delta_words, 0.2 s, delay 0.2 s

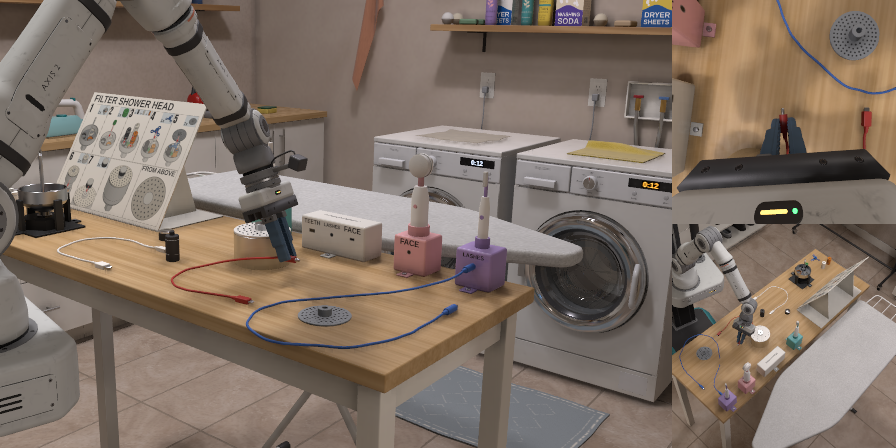R -81 386 1299, 33 93 -16, -44 0 -90, 10. Base. Camera 434, 0 25 97, 100 -2 0

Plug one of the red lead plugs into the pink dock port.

R right 28 up 69 away 16 ccw 24 close 10
